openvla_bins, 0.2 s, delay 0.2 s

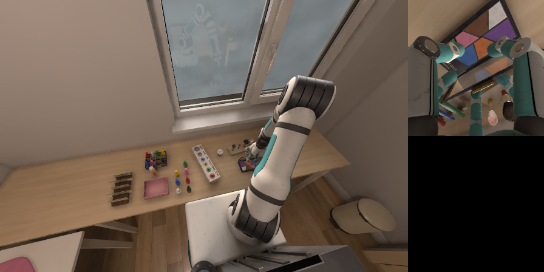R 340 151 934, 0 63 78, -19 -76 62, 62, tips 0 -39 147, 37 -12 146, 23 32 147, -23 32 147, -37 -12 146. Base. Camera 908, 0 -63 -77

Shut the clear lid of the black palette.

131 140 124 128 128 128 91 128 124 130 134 126 130 132 133 131 124 134 131 122 126 130 128 128 128
